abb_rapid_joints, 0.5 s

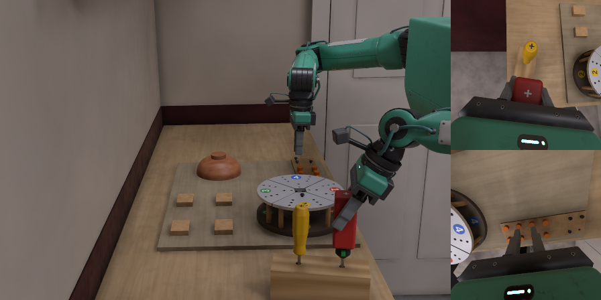R joints 75 52 -85 129 -104 88 -100, 441 -186 114, 4 4 -100, -6 -100 -4, 23. L joints 118 92 -124 132 71 -60 30, 476 403 176, 48 -12 -87, -25 -97 -1, 42. Torso joints 692. Base. Camera 743 1322 635, -5 -95 -32, -100 6 -2
T_ROB_R: MoveAbsJ [74.5,51.5,-84.8,128.7,-103.7,87.8,-99.7], vmax, fine, tool0;
T_ROB_R: g_MoveTo 22.8;
T_ROB_L: MoveAbsJ [118.1,91.9,-123.9,131.7,70.8,-59.9,29.8], vmax, fine, tool0;
T_ROB_L: g_MoveTo 41.9;
Set_torso [692.4];
Set_base [0.0,0.0,0.0];

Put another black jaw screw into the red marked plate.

T_ROB_R: MoveAbsJ [69.1,72.2,-85.8,129.1,-105.6,81.2,-118.6], vmax, fine, tool0;
T_ROB_L: MoveAbsJ [118.1,91.8,-123.9,131.6,71.0,-59.8,29.8], vmax, fine, tool0;
T_ROB_L: g_MoveTo 31.6;
Set_base [0.0,0.1,0.0];
